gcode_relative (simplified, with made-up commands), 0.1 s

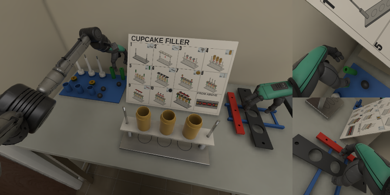R 549 -357 850, -1 0 -100, 2 100 0, 64, tips 15 7 125, 24 86 126, 6 86 125, -10 40 66, -22 39 59. L 689 261 895, 2 1 -100, -90 44 -1, 56, tips 15 -11 124, 24 -82 125, 7 -82 125, -10 -40 66, -21 -39 60. Base. Head 11 43. Camera 123 15 1322, 65 14 -75, 19 -98 -2

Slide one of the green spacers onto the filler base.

T1 G91 G1 X0.0 Y0.0 Z0.0 A0.0 B0.0 C0.0 S63.7
T2 G91 G1 X-0.6 Y-0.1 Z-6.8 A0.0 B0.0 C0.0 S35.1
T2 M100 (thumb) 0.0 -1.5 0.0
T2 M100 (index) 0.0 1.6 0.0
T2 M100 (middle) 0.0 2.0 0.0
